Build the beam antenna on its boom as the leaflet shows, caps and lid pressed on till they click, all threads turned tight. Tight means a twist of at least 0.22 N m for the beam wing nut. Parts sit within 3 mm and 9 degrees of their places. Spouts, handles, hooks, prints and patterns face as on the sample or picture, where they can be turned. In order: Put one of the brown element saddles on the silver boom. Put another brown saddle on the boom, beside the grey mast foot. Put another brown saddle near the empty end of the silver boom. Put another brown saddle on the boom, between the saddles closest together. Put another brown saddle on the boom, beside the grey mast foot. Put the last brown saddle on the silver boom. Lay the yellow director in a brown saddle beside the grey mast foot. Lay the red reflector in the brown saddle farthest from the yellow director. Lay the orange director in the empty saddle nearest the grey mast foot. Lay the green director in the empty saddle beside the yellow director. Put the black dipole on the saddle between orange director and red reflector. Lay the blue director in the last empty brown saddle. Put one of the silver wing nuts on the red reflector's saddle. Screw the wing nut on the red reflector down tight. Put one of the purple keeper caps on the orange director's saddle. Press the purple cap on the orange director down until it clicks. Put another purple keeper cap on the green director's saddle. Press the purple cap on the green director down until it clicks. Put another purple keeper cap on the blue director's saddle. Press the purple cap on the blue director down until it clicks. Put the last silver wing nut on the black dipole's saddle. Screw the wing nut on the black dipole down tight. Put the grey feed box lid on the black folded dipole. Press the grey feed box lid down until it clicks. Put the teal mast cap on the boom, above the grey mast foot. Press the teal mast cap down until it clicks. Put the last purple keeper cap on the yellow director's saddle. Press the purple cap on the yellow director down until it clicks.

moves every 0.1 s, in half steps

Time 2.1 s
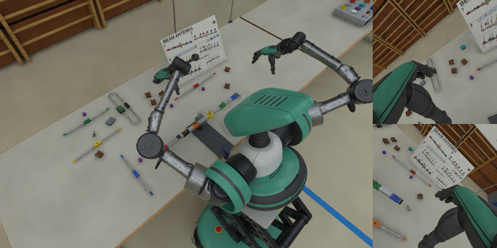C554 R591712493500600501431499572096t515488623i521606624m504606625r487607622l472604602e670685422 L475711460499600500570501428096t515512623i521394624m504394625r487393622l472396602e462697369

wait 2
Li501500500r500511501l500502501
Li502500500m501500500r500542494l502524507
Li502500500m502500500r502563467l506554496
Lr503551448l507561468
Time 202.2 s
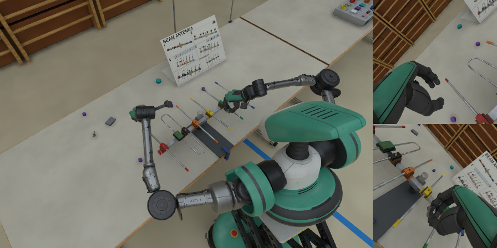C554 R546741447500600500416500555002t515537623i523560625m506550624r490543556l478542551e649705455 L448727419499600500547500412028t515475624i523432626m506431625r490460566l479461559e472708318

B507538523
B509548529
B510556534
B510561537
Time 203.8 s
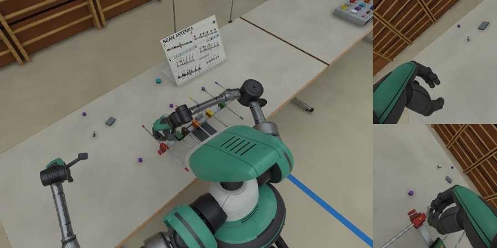C554 R466741407500600500405500533002t516537624i523560625m507550624r490543556l478542551e564705441 L377728355500600500567500426028t515475624i523432626m506431625r490460566l479461559e426708264

R490506497
R484514495500498500500
R484522495
R490524497
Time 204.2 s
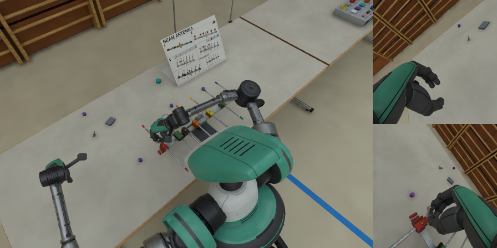C554 R463744406500600500405500532002t516537624i523560625m507550624r490543556l478542551e561706440 L377728355500600500567500426028t515475624i523432626m506431625r490460566l479461559e426708264

R496516498
hold
hold
hold
hold
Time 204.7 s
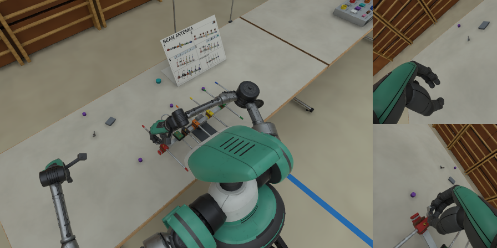C554 R462746406500600500405500532002t516537624i523560625m507550624r490543556l478542551e561707440 L377728355500600500567500426028t515475624i523432626m506431625r490460566l479461559e426708264

R510504503
R521510506
R518520505
R510526503
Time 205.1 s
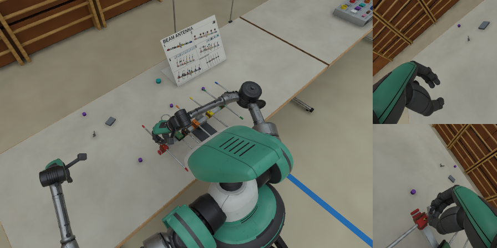C554 R465748407500600500405500532002t516537624i523560625m507550624r490543556l478542551e564708441 L377728355500600500567500426028t515475624i523432626m506431625r490460566l479461559e426708264

R502526500
R500522500
R500512500
R502508500
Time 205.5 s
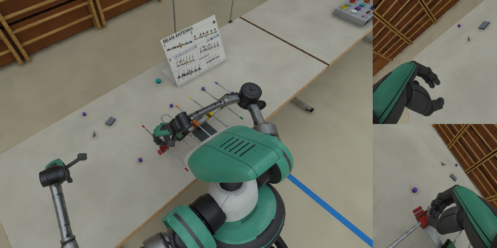C554 R465752407500600500405500532002t516537624i523560625m506549624r490543556l478542551e564710441 L377728355500600500567500426028t515475624i523432626m506431625r490460566l479461559e426708264

hold
hold
R502498500
R502490500
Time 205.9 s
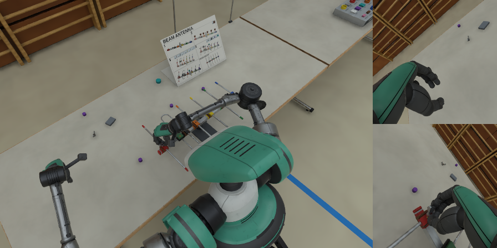C554 R466752407500600500405500532002t516537624i523560625m506549624r490543556l478542551e564710441 L377728355500600500567500426028t515475624i523432626m506431625r490460566l479461559e426708264

R500482500t500509497
R498478500
R500486498
hold
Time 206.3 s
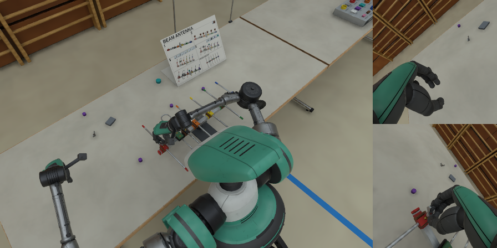C554 R465749407500600500405500532002t516537624i523560625m506550624r490543556l478542551e564709441 L377728355500600500567500426028t515475624i523432626m506431625r490460566l479461559e426708264

R500498500
Re502492500
hold
hold
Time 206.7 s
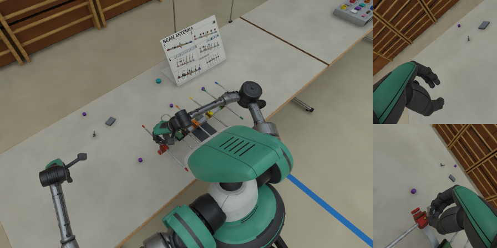C554 R465749407500600500405500532002t516537624i523560625m506550624r490543556l478542551e564708441 L377728355500600500567500426028t515475624i523432626m506431625r490460566l479461559e426708264

R502508498
R504518498
R504522498
R502520500
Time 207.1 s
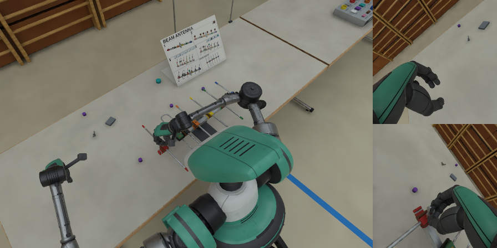C554 R466752407500600500405500532002t516537624i523560625m506550624r490543556l478542551e564709441 L377728355500600500567500426028t515475624i523432626m506431625r490460566l479461559e426708264

hold
Rt500510496i499496499m499498499
hold
hold
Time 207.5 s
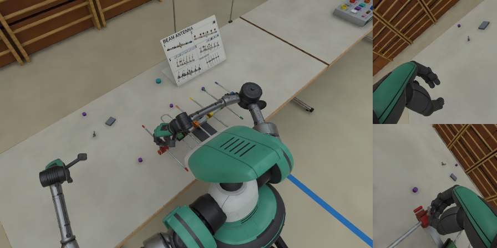C554 R466752407500600500405500532002t516537623i523560625m506549624r490543556l478542551e565710441 L377728355500600500567500426028t515475624i523432626m506431625r490460566l479461559e426708264

R500498500
R500490500
R500482500
R502478500
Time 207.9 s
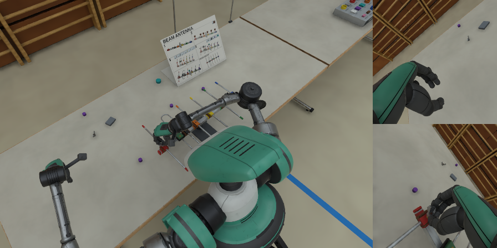C554 R466751407500600500405500532002t515538623i523560625m506550624r490543556l478542551e564709441 L377728355500600500567500426028t515475624i523432626m506431625r490460566l479461559e426708264

R502486498
hold
hold
hold
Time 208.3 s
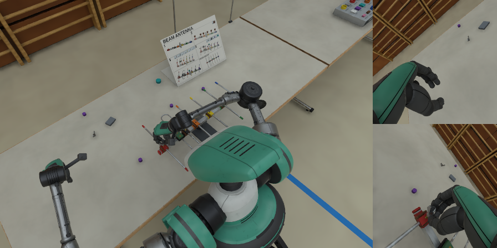C554 R466749406500600500405500532002t515538623i523560625m506550624r490543556l478542551e564708441 L377728355500600500567500426028t515475624i523432626m506431625r490460566l479461559e426708264

R500508498
R502516494
R502520494
R500518498
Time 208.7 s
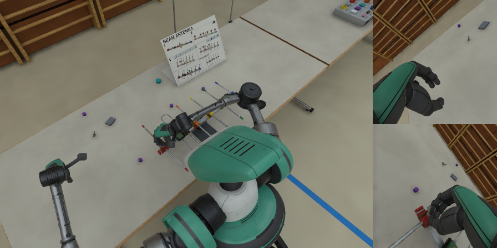C554 R466752406500600500405500532002t515538623i523560625m506550624r490543556l478542551e564710441 L377728355500600500567500426028t515475624i523432626m506431625r490460566l479461559e426708264

R500510500
hold
hold
R498506504
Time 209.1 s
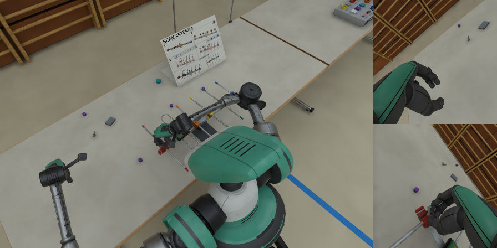C554 R466752406500600500405500532002t515538623i523560625m506550624r490543556l478542551e564710441 L377728355500600500567500426028t515475624i523432626m506431625r490460566l479461559e426708264

R498504506
R496504502
R496504500
R498504496
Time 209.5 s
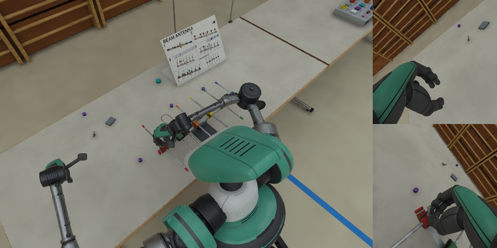C554 R465752406500600500405500532002t515538623i523560625m506549624r490543556l478542551e564710441 L377728355500600500567500426028t515475624i523432626m506431625r490460566l479461559e426708264

R500504496
R504504496
R506504496i499494498
R506504498
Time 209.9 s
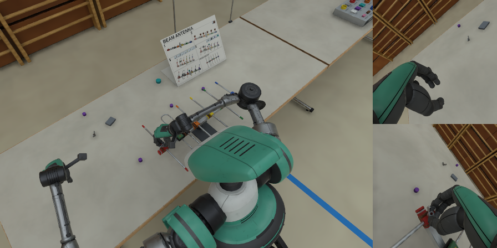C554 R466752405500600500405500532002t515538623i523560625m506550624r490543556l478542551e564710441 L377728355500600500567500426028t515475624i523432626m506431625r490460566l479461559e426708264

R506504502
R504502504
R504502506
R500504506
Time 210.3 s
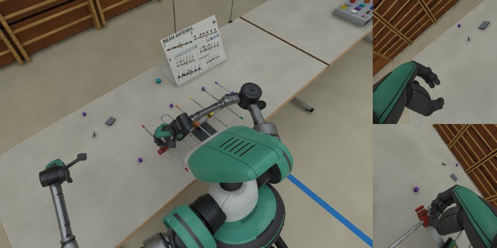C554 R466752406500600500405500532002t515538623i523560625m506550624r490543556l478542551e565710441 L377728355500600500567500426028t515475624i523432626m506431625r490460566l479461559e426708264

R498504506e502492500
R496504504e496494498
R494504502
R498506498
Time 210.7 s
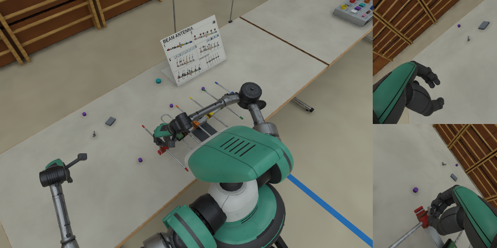C554 R466752406500600500405500532002t515538623i523560625m506550624r490543556l478542551e564710441 L377728355500600500567500426028t515475624i523432626m506431625r490460566l479461559e426708264

R502506496
R504506498
hold
hold
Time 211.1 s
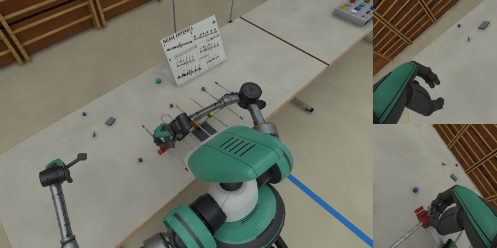C554 R466752406500600500405500532002t515538623i523560625m506550624r490543556l478542551e564710441 L377728355500600500567500426028t515475624i523432626m506431625r490460566l479461559e426708264

R502498500
R500490500
R500482500
R498478502t500508498
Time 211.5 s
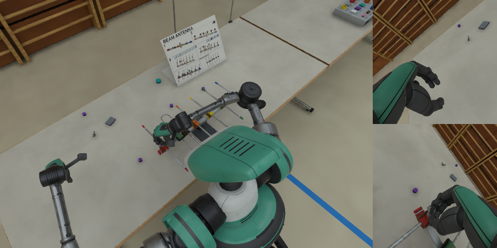C554 R466750406500600500405500532002t515538623i523560625m506550625r490543556l478542551e564709441 L377728355500600500567500426028t515475624i523432626m506431625r490460566l479461559e426708264

hold
R500496500
hold
hold
R504508500
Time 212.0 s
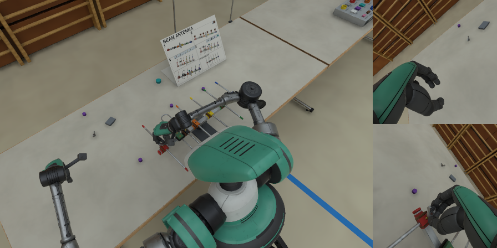C554 R466749406500600500405500532002t515538624i523560625m506550625r490543556l478542551e564708441 L377728355500600500567500426028t515475624i523432626m506431625r490460566l479461559e426708264

R506516500
R504520500
R502518500
hold
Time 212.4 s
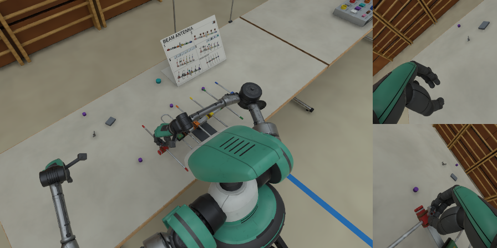C554 R466752406500600500405500532002t515538624i523560625m506550624r490543556l478542551e565710441 L377728355500600500567500426028t515475624i523432626m506431625r490460566l479461559e426708264

hold
hold
R500498500
R500490500
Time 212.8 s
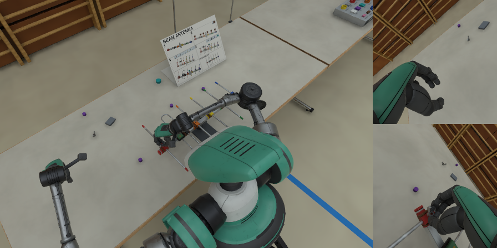C554 R466752406500600500405500532002t515538624i523560625m506550625r490543556l478542551e565710441 L377728355500600500567500426028t515475624i523432626m506431625r490460566l479461559e426708264

R500482500
R500478498
hold
R502496500
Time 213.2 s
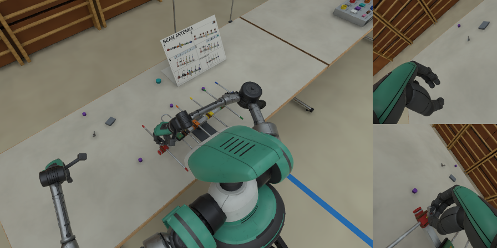C554 R466749406500600500405500532002t515538624i523560625m506550625r490543556l478542551e564709441 L377728355500600500567500426028t515475624i523432626m506431625r490460566l479461559e426708264

hold
hold
R496508498
R494516498
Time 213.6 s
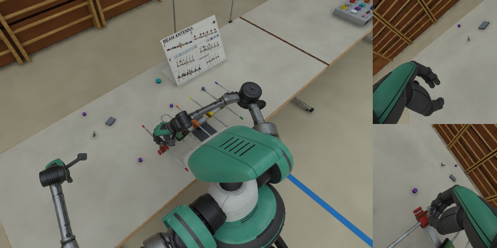C554 R466750406500600500405500532002t515538624i523560625m506550625r490543556l478542551e564709441 L377728355500600500567500426028t515475624i523432626m506431625r490460566l479461559e426708264

R496520498e498502500
R498518498
R500510498t501509497
hold
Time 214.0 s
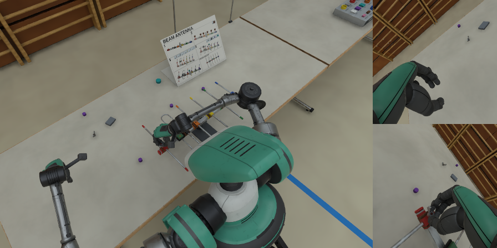C554 R465752406500600500405500532002t515538624i523560625m506550624r490543556l478542551e564709441 L377728355500600500567500426028t515475624i523432626m506431625r490460566l479461559e426708264

hold
R500504502
R498504504
hold
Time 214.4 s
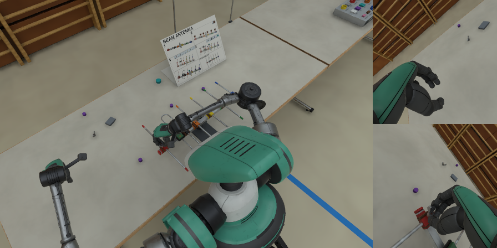C554 R465752406500600500405500532002t515537624i523560625m506550624r490543556l478542551e564710441 L377728355500600500567500426028t515475624i523432626m506431625r490460566l479461559e426708264

R498504498
R498504496
R500504496
R502504496
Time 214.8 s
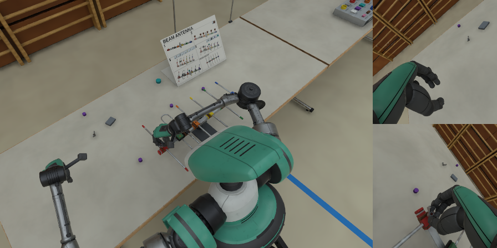C554 R465752406500600500405500532002t515537624i523560625m505550624r490543556l478542551e563710441 L377728355500600500567500426028t515475624i523432626m506431625r490460566l479461559e426708264

R506504496
R508504497
R508504499
R506504502
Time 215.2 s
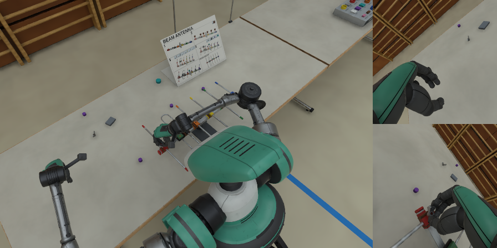C554 R466752406500600500405500532002t515538623i523560625m506550624r490543556l478542551e564710441 L377728355500600500567500426028t515475624i523432626m506431625r490460566l479461559e426708264

R504504504
R500504506
R498504506
R496504502
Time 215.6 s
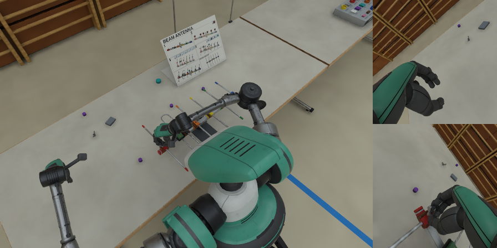C554 R465752406500600500405500532002t515538623i523560625m506550624r490543556l478542551e564710441 L377728355500600500567500426028t515475624i523432626m506431625r490460566l479461559e426708263

R496504500
R498504498
R502506496
hold
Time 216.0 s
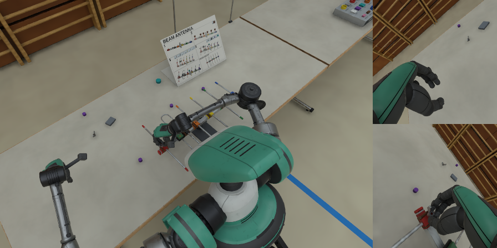C554 R465753406500600500405500532002t515538623i523560625m506550624r490543556l478542551e564710441 L377728355500600500567500426028t515475624i523432626m506431625r490460566l479461559e426708264

hold
R502498498
R502490498
R500482500
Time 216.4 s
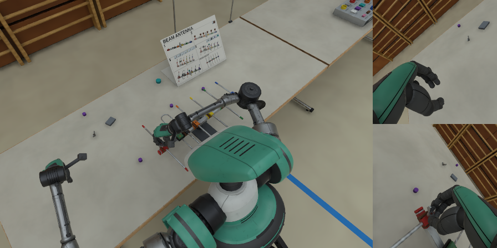C554 R465751406500600500405500532002t515538623i523560625m506550625r490543556l478542551e564710441 L377728355500600500567500426028t515475624i523432626m506431625r490460566l479461559e426708264

R498478502
R500486500
hold
hold
hold
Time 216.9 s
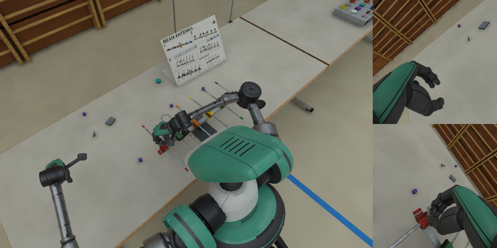C554 R465749406500600500405500532002t515538623i523560625m506550625r490543556l478542551e563709441 L377728355500600500567500426028t515475624i523432626m506431625r490460566l479461559e426708264

R504508498
R506516496
R504520496
R502518498
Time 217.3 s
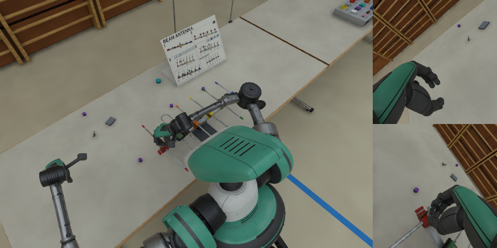C554 R466752405500600500405500532002t515538623i523560625m506550625r490543556l478542551e564710441 L377728355500600500567500426028t515475624i523432626m506431625r490460566l479461559e426708264

hold
hold
R500506500
hold
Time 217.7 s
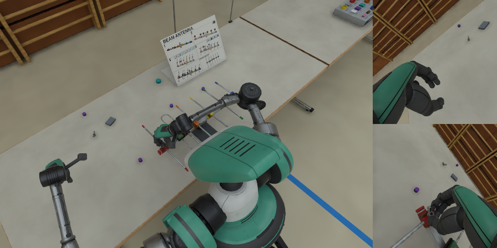C554 R466753405500600500405500532002t515538624i523560625m505549624r490543556l478542551e564710441 L377728355500600500567500426028t515475624i523432626m506431625r490460566l479461559e426708264

R500504500
R500496500
R500488500
R500482500e502486500
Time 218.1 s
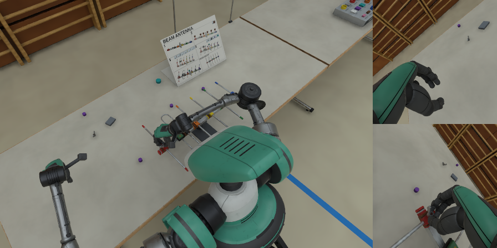C554 R466752405500600500405500532002t515538624i523560625m506550624r490543556l478542551e564710441 L377728355500600500567500426028t515475624i523432626m506431625r490460566l479461559e426708264

R500480500
R500486500
hold
hold
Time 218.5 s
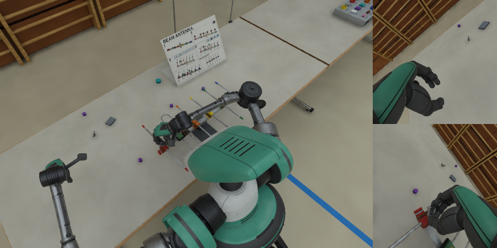C554 R466749405500600500405500532002t515538623i523560625m506550624r490543556l478542551e564708441 L377728355500600500567500426028t515475624i523432626m506431625r490460566l479461559e426708264

hold
R500508500
R500516500
R500520498
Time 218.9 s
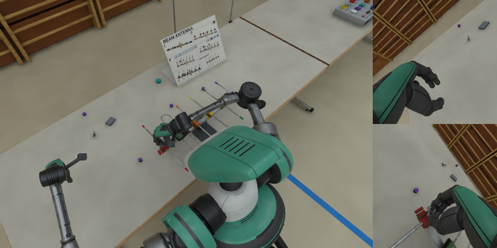C554 R466751405500600500405500532002t515538623i523560625m506550624r490543556l478542551e564709441 L377728355500600500567500426028t515475624i523432626m506431625r490460566l479461559e426708264

R500518500
R502512500
R502506500
hold
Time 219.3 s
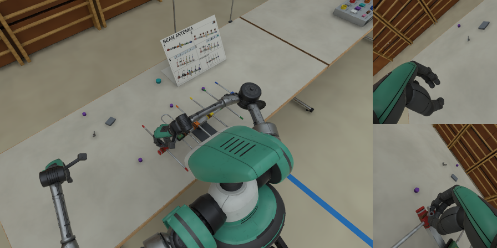C554 R466753405500600500405500532002t515537624i523560625m505549624r490543556l478542551e564710441 L377728355500600500567500426028t515475624i523432626m506431625r490460566l479461559e426708264

hold
R502498500m501499500
R502488500
R500482500
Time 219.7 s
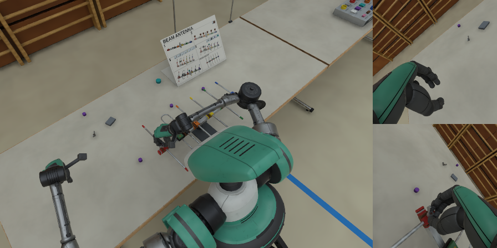C554 R466751405500600500405500532002t515538624i523560625m507550625r490543556l478542551e564710441 L377728355500600500567500426028t515475624i523432626m506431625r490460566l479461559e426708264

R500480500
R500486500
hold
hold
hold
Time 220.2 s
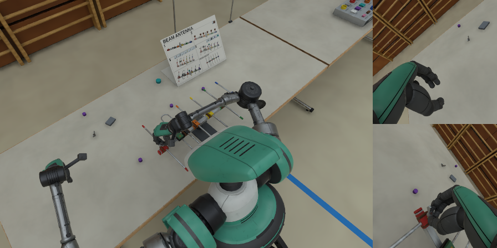C554 R466749405500600500405500532002t515538624i523560625m507550625r490543556l478542551e564708441 L377728355500600500567500426028t515475624i523432626m506431625r490460566l479461559e426708264

R503508508
R505514516
R505520512
R502520504
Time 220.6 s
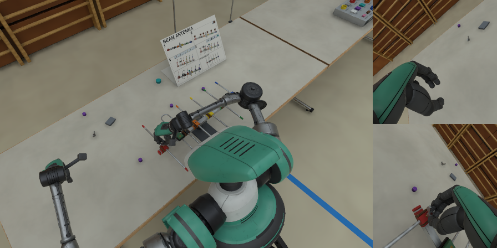C554 R466752407500600500405500532002t515538624i523560625m507550625r490543556l478542551e565710441 L377728355500600500567500426028t515475624i523432626m506431625r490460566l479461559e426708264

R500512500
R500504500
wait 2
Rt501505498i500497499m500499499
Rt499500500i500499500m500500501
Rt500499500i500501500m500501500
Rt500498500i500502500m500502500
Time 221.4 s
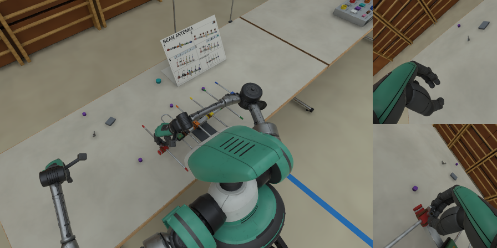C554 R466753407500600500405500532005t515536624i523561625m507551625r490543556l478542551e565711441 L377728355500600500567500426028t515475624i523432626m506431625r490460566l479461559e426708264

Rt500498500i500503500m500503500
Rt500497500i500503500m500503500
Rt500491500i500508500m500513500r500498504l501498502
Rt500486500i500513500m500519500r500499503l501497503
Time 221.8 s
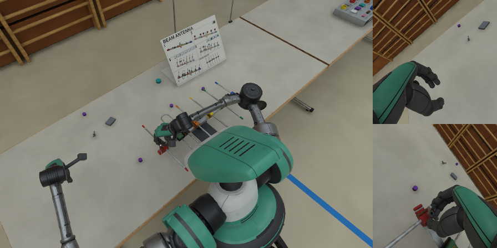C554 R466754407500600500405500532018t515530624i523567625m507560625r490542558l479541552e565711441 L377728355500600500567500426028t515475624i523432626m506431625r490460566l479461559e426708264

Rm500517500r500498507l500498505
Ri500505500r500499504l500499504
Ri500499500r500500504
Rr500500502l501500502
Rr500500502
